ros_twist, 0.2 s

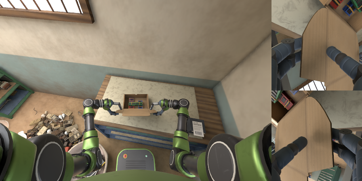R 444 -144 1014, -10 64 -76, -57 -66 -49, 29, tips 0 -24 145, 12 23 146, -12 23 147. L 445 140 1014, -11 -64 -76, 56 -67 48, 29, tips 0 24 145, 12 -23 146, -12 -23 147. Base. Head 0 56. Camera 104 0 1820, 56 0 -83, 0 -100 0

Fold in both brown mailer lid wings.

right_twist: {linear: {x: -0.001, y: 0.036, z: -0.003}, angular: {x: -1.25, y: -0.46, z: 0.96}}
right_gripper: {position: 0.029}
right_thumb: {thumb_x: 0.000, thumb_y: 0.000, thumb_z: 0.000}
right_index: {index_x: 0.000, index_y: 0.000, index_z: 0.000}
right_middle: {middle_x: 0.000, middle_y: 0.000, middle_z: 0.000}
left_twist: {linear: {x: -0.002, y: -0.041, z: 0.003}, angular: {x: 1.21, y: -0.50, z: -0.97}}
left_gripper: {position: 0.030}
left_thumb: {thumb_x: 0.000, thumb_y: 0.000, thumb_z: 0.000}
left_index: {index_x: 0.000, index_y: 0.000, index_z: 0.000}
left_middle: {middle_x: 0.000, middle_y: 0.000, middle_z: 0.000}
cmd_vel: {linear: {x: 0.000, y: 0.000}, angular: {z: 0.00}}
head: {pan: 0.00, tilt: 0.00}
